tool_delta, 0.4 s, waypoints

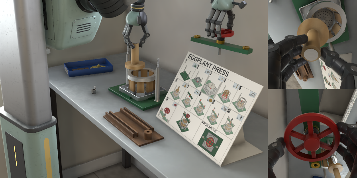R 341 417 1552, -1 100 0, -71 0 -71, 93, tips 0 -57 145, 23 48 146, 0 54 146, -23 50 147. L 6 519 1721, -5 100 -1, 98 5 20, 29, tips 0 22 145, 23 -16 145, 0 -24 147, -23 -15 146. Base. Camera 780, 0 39 92, 100 0 0

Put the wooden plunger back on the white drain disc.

R500501496500500500485t500539496i500480499m500479499r500480499 L517536526499500491485t500494498i500500500m500510497r500500500 B500500500
